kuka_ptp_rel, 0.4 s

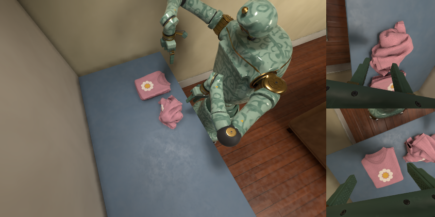R joints 127 42 -97 108 -106 115 -152, 454 -176 299, 0 0 -100, 0 100 0, 110. L joints 97 34 -94 143 94 -113 56, 385 90 155, 45 -9 -89, 89 2 45, 45. Torso joints 269. Base. Camera 662 505 971, -10 -45 -89, -96 27 -2

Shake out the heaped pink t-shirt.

R: PTP_REL {A1 0.07, A2 0.02, A3 0.01, A4 -0.01, A5 0.02, A6 0.05, A7 -0.05}
L: PTP_REL {A1 -7.59, A2 -1.14, A3 -1.57, A4 -0.76, A5 -12.32, A6 1.75, A7 -14.30}
